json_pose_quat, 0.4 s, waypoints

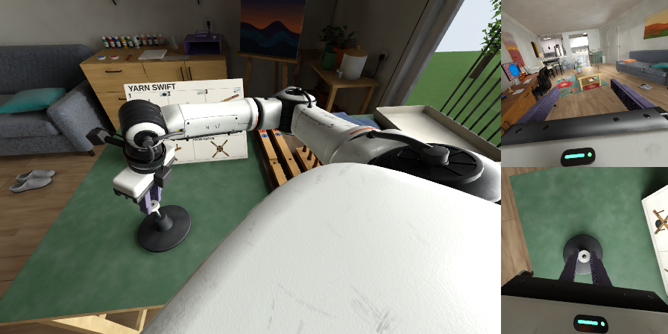R 497 -166 122, 31 11 -94, 32 -95 0, 28. L 2 657 388, 90 42 -7, 42 -91 0, 128. Base. Head -55 44. Camera 117 -67 538, 41 -59 -69, -82 -57 0
{"right": {"position": [0.497, -0.166, 0.122], "rotation": [0.028, -0.973, -0.160, -0.164], "gripper": 0.028}, "left": {"position": [0.002, 0.657, 0.388], "rotation": [0.150, -0.715, -0.158, -0.665], "gripper": 0.128}, "base": [0.000, 0.000, 0.000], "head": [-0.960, 0.767]}

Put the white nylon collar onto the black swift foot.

{"right": {"position": [0.497, -0.167, 0.112], "gripper": 0.000}, "left": {"position": [0.001, 0.657, 0.388]}, "head": [-0.958, 0.767]}
